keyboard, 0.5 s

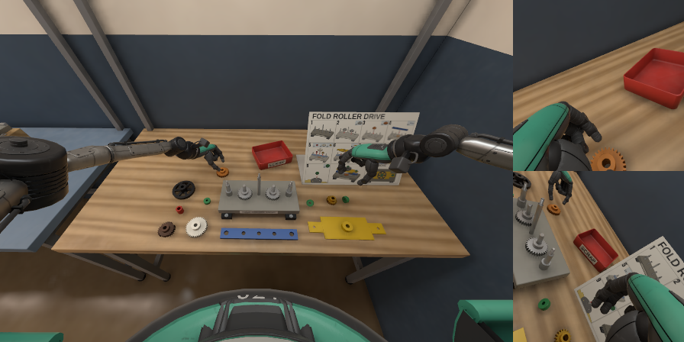R 296 408 344, 0 100 -1, -57 1 82, 46, tips 15 16 124, 24 77 126, 6 77 125, -10 40 66, -22 39 60. L -159 545 523, 42 91 -8, -19 0 -98, 24, tips 15 -20 124, 15 -74 126, 7 -44 74, -10 -40 66, -21 -39 59. Base. Head 0 47. Camera 605, 0 75 66, 100 0 0

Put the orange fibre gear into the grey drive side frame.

R> x1 L> f28 w1 x1
